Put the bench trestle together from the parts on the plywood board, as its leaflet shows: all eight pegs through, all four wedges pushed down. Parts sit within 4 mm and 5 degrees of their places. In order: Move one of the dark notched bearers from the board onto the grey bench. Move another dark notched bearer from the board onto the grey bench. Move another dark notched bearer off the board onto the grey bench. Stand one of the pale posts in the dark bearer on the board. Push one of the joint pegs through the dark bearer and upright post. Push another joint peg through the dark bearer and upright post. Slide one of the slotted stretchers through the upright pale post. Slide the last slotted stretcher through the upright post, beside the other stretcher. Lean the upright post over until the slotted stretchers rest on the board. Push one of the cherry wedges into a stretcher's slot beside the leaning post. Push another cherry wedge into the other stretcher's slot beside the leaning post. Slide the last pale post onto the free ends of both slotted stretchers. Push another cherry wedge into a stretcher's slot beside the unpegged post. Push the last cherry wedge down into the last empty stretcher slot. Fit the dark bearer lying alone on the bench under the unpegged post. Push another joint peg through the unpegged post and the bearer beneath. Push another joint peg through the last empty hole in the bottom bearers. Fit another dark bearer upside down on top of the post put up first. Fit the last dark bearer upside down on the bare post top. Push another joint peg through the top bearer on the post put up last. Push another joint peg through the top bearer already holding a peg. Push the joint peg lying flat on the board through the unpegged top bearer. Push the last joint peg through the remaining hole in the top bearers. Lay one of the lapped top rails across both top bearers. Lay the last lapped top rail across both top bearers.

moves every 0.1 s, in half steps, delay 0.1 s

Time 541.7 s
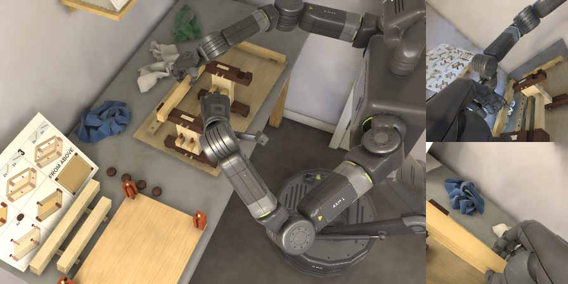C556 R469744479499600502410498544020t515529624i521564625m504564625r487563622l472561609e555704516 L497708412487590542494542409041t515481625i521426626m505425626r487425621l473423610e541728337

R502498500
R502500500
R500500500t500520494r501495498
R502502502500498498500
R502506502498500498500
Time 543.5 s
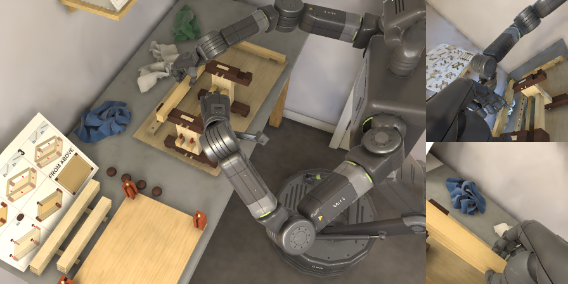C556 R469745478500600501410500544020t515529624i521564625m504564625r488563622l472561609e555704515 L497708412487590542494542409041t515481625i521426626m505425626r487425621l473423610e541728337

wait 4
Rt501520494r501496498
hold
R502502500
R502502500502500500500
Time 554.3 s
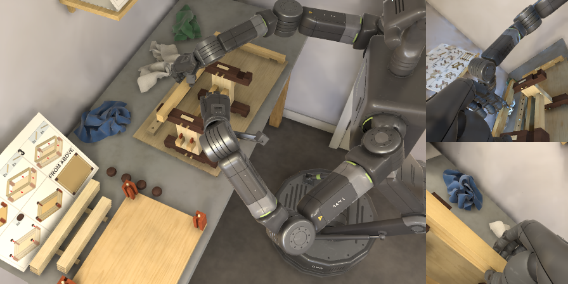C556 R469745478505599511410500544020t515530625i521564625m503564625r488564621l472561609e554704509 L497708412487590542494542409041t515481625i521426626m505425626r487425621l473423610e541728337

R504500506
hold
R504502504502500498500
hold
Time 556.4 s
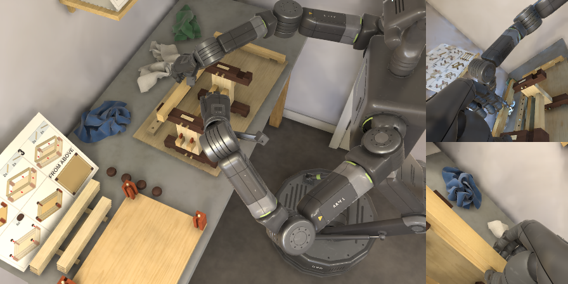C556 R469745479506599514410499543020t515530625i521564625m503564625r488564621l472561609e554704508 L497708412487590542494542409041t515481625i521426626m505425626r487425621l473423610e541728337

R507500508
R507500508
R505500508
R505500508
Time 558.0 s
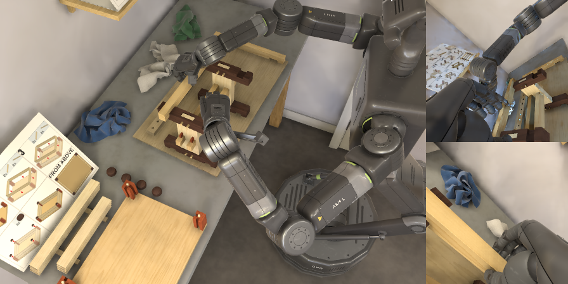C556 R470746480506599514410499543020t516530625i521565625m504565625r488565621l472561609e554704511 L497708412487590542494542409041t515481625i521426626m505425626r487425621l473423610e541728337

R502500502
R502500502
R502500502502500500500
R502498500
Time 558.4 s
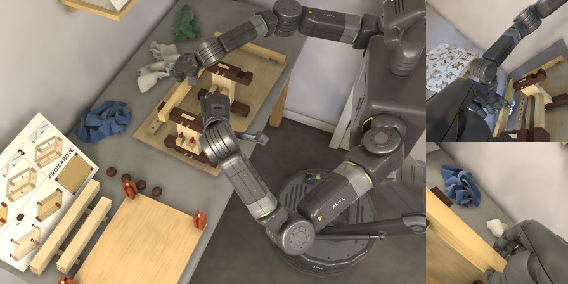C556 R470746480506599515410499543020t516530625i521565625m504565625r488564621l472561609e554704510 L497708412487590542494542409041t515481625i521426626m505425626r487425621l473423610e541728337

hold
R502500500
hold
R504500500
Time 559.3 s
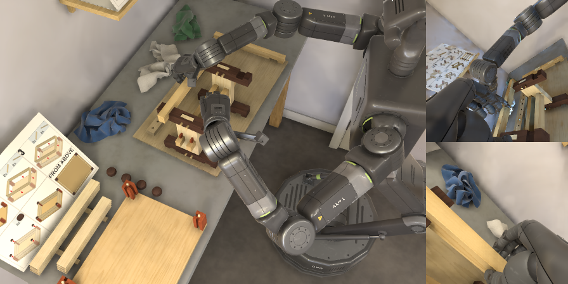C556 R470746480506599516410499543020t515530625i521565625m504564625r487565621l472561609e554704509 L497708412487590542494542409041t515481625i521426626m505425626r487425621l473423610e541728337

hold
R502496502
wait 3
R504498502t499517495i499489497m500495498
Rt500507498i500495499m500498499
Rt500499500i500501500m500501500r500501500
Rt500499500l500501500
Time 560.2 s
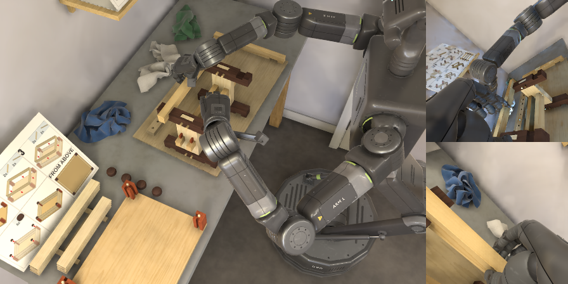C556 R470746479506599516410499543023t516528625i521566626m504566625r487565621l472561609e554704508 L497708412487590542494542409041t515481625i521426626m505425626r487425621l473423610e541728337

Rt500499500i500502500m500502500r500502500l500503500
Rt500498500i500502500m500502500r500503500l500504500
Rt500495500i500504500m500504500r500505500l500506500
Rt500494500i500504500m500504500l500509500
Rt499496500i500502500
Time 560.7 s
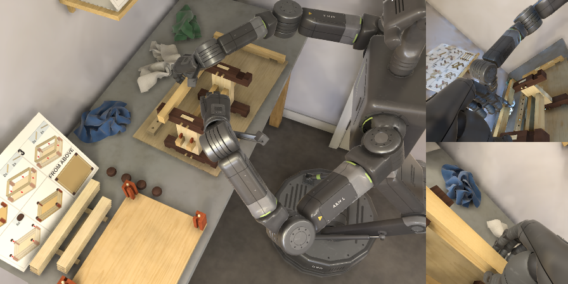C556 R470747479506599516410499543030t516525625i521569626m504569625r487569621l472567609e554704509 L497708412487590542494542409041t515481625i521426626m505425626r487425621l473423610e541728337

Rt499499500r500501500l500505500
hold
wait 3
R504496504
R504486504
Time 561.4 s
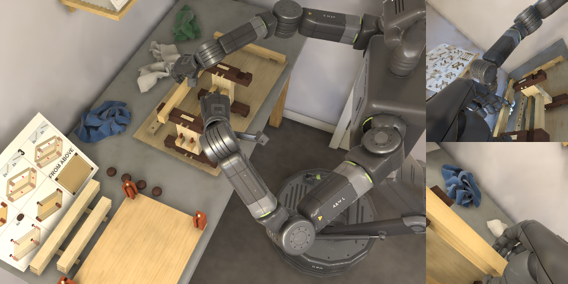C556 R470747479506599516410499543033t515522625i521571626m504571625r487571621l472573609e554704509 L497708412487590542494542409041t515481625i521426626m505425626r487425621l473423610e541728337

R504472504
R506456506
R511448513
R525450536
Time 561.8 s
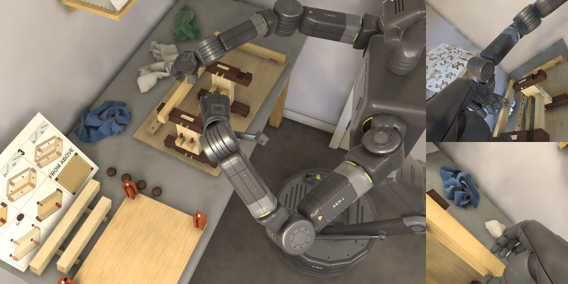C556 R470741480506599516410499543033t515522625i521571626m504571625r487571621l472573609e554701509 L497708412487590542494542409041t515481625i521426626m505425626r487425621l473423610e541728337

R538460558
R554476585e530486594
R565488604
R572494615500496498500
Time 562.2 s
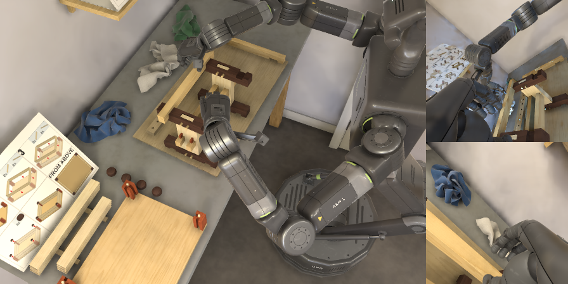C556 R478734492506599516410498543033t515522625i521571626m504571625r487571621l472573609e560698527 L497708412487590542494542409041t515481625i521426626m505425626r487425621l473423610e541728337

R576498617498488498500
R576498617498478498500e584514621
R576498617496468496500e598516616
R574498615496460496500e612516607
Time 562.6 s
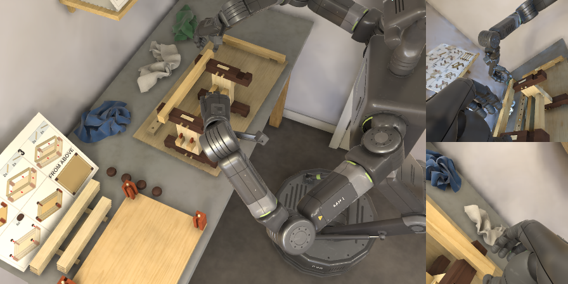C556 R492734515505599516406499534033t515522625i521571626m504571625r487571621l472573609e577701551 L497708412487590542494542409041t515481625i521426626m505425626r487425621l473423610e541728337

R576498617494454496500
R574500615494450496500
R572508613494450496500
R567524606494448496500
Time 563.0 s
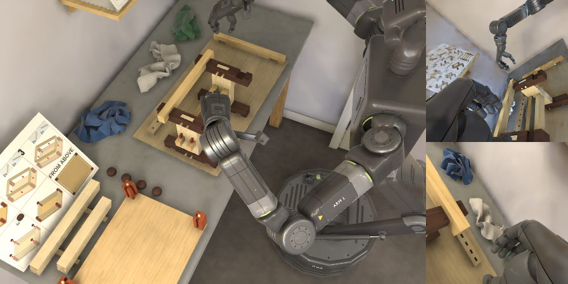C556 R506734538502599513400502503033t515522625i521571626m504571625r487571621l472573609e599706568 L497708413487590542494542409041t515481625i521426626m505425626r487425621l473423610e541728337

R561546596494446496500
R554572585492444497500
R547592575492444499500
R545604569494444498500e541532509
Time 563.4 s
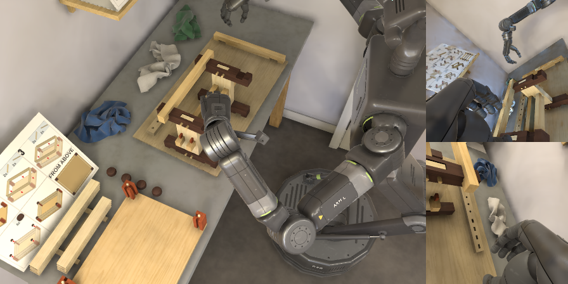C556 R517745556500600509406503466033t515522625i521571626m504571625r487571621l472573609e615714574 L497708413487590542494542409041t515481625i521426626m505425626r487425621l473423610e541728337

R543608567494444498500
R543610565494444496500
R543612565494444496500
R540602559496446498500
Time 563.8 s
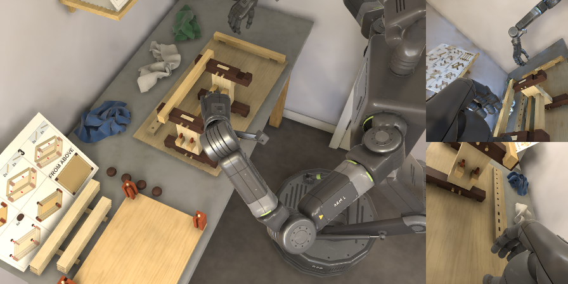C556 R525767569500600504425502434033t515522625i521571626m504571625r487571621l472573609e617721573 L497708413487590542494542409041t515481625i521426626m505425626r487425621l473423610e541728337

R536590554496452498500
R527568540496462498500
R518546527498474500500
R511524513500486500500
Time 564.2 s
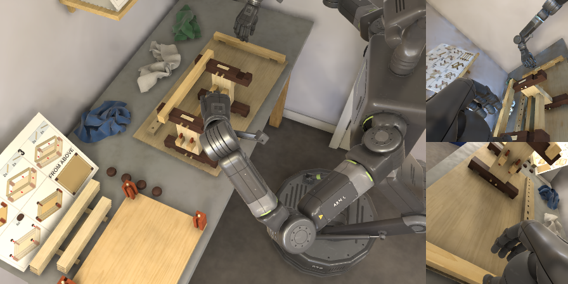C556 R531784579500600500447500415033t515522625i521571626m504571625r487571621l472573609e610727571 L497708413487590542494542409041t515481625i521426626m505425626r487425621l473423610e541728337

hold
hold
hold
hold
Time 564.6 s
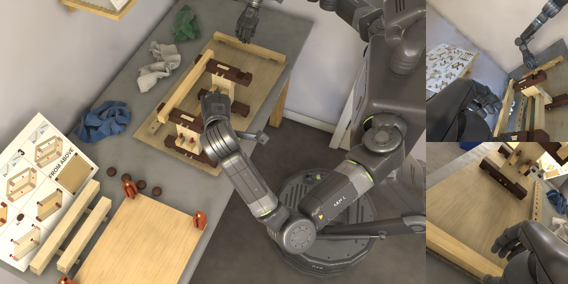C556 R532786580500600500451500413033t515522625i521571626m504571625r487571621l472573609e609728570 L497708413487590542494542409041t515481625i521426626m505425626r487425621l473423610e541728337

hold
hold
R500496496
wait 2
R500498498
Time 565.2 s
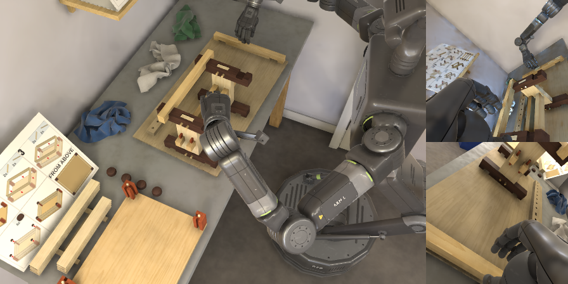C556 R532786580500600500451500413033t515522625i521571626m504571625r487571621l472573609e609728570 L497708413487590542494542409041t515481625i521426626m505425626r487425621l473423610e541728337

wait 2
R502502498
R502510498
R502520498
R502526500
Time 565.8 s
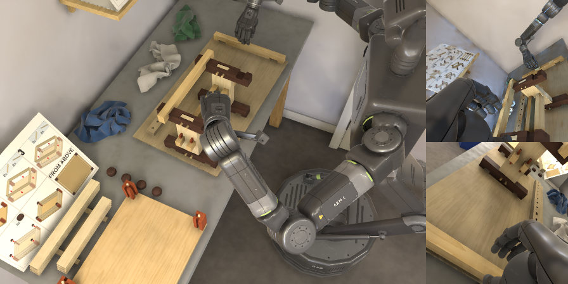C556 R532788580500600500451500413033t515522625i521571626m504571625r487571621l472573609e608729570 L497708413487590542494542409041t515481625i521426626m505425626r487425621l473423610e541728337

R502532500
R502534498e492508497
R502528498
R502520498500498502500
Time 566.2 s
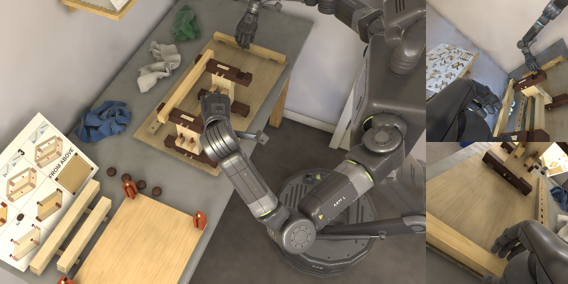C556 R532795580500600500451500413033t515522625i521571626m504571625r487571621l472573609e607730569 L497708413487590542494542409041t515481625i521426626m505425626r487425621l473423610e541728337

R502512498
R500508500
hold
hold
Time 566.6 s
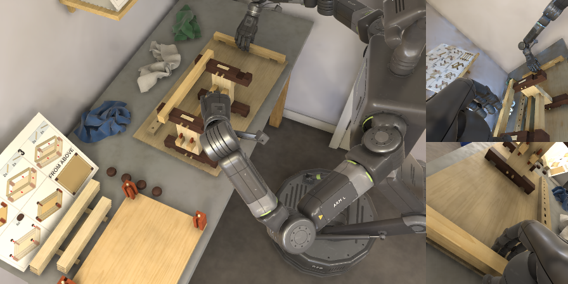C556 R531797580500600500451500413033t515522625i521571626m504571625r487571621l472573609e606732569 L497708413487590542494542409041t515481625i521426626m505425626r487425621l473423610e541728337

R502498498
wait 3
Rt500505500i500497500m500497500r500498500l500497500
Rt500508500i500494500m500495500r500495500l500495500
Rl500495500
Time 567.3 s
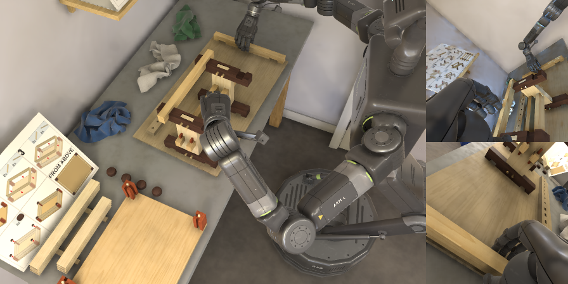C556 R531797580500600500452500413026t515527625i521568626m504568625r487569621l472571609e606732569 L497708413487590542494542409041t515481625i521426626m505425626r487425621l473423610e541728337

Rt500506499i500494500m500495500r500495500l500495500
Rt500501499i500499500m500495500r500495500l500495500
Rt501506498i500497499m500499499r500494500l500494500
Rt501514496i499494498m500499499r500499500
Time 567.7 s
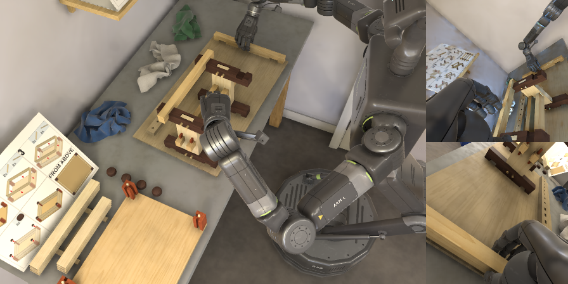C556 R531797580500600500452500413023t515527625i521565626m504565626r487564622l472565609e606732569 L497708413487590542494542409041t515481625i521426626m505425626r487425621l473423610e541728337

Rt502522493i499491497m500498498r500498499
Rt502523493i499490497m500496499r500497499l501499500
Rl501498500
Ri500488497r501497499
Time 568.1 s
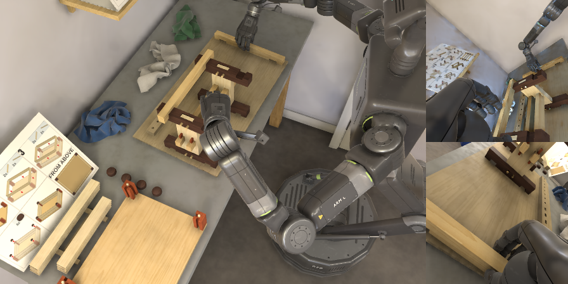C556 R531797580500600500452500412020t516530624i521565626m504565625r487564622l472562609e606732569 L497708413487590542494542409041t515481625i521426626m505425626r487425621l473423610e541728337

Rm500496498
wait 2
R502488498
R502478498
R502458500t500520493
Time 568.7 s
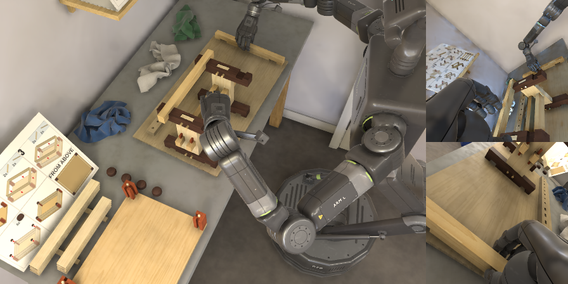C556 R531796580500600500452500412020t516530624i521565626m504565625r488564622l472562609e607731569 L497708413487590542494542409041t515481625i521426626m505425626r487425621l473423610e541728337

R502444498500502500500
R499426488500508500500
R496414476500516498500
R489402461500528498500
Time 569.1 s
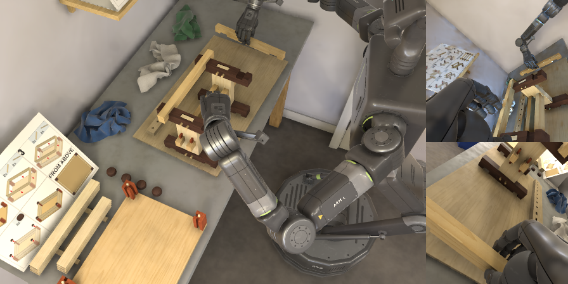C556 R531783578500600500447500415020t516530624i521565626m504565625r488564622l472562609e611726571 L497708413487590542494542409041t515481625i521426626m505425626r487425621l473423610e541728337

R486394443500538498500t499520494e547456517
R483388429500550500500
R483384421500554500500
R480384419500558498500
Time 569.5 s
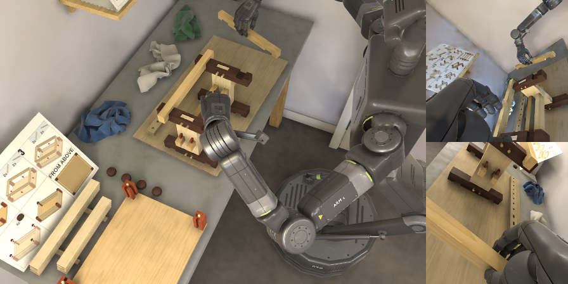C556 R528763566501600501424501435020t516530625i521565626m504565625r488564622l472562609e620718574 L497708413487590542494542409041t515481625i521426626m505425626r487425621l473423610e541728337

R478382417500558498500
R480388417500558498500
R480392411498556498500t498520493m500496499
R477412403498556498500e453458489
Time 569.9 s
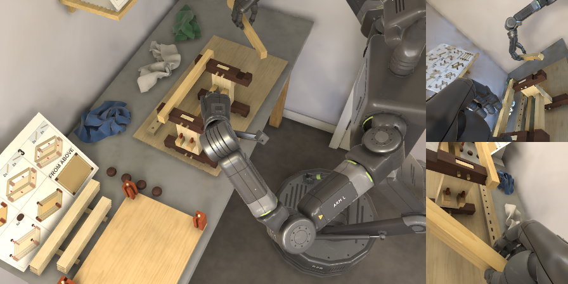C556 R524741549503600500405503468020t516530625i521565626m504565625r488564622l472562609e618712574 L497708413487590542494542409041t515481625i521426626m505425626r487425621l473423610e541728337

R475434393500554498500
R472460382500552498500
R469480370500550498500
R467492366500550498500
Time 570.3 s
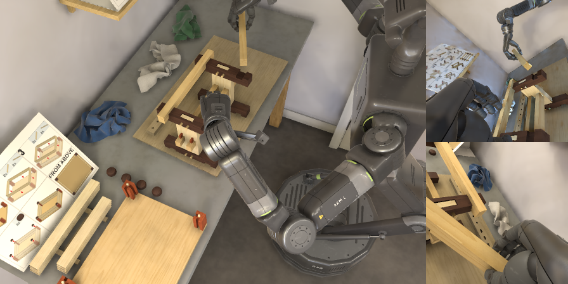C556 R518732527504600499400504503020t515530625i521565626m504565625r488564622l472562609e604705570 L497708413487590542494542409041t515481625i521426626m505425626r487425621l473423610e541728337

R467496364500550498500e381464434
R467496362500546498500e380464418
R467496362500540500500e385464406
R469498364500528500500e393472395
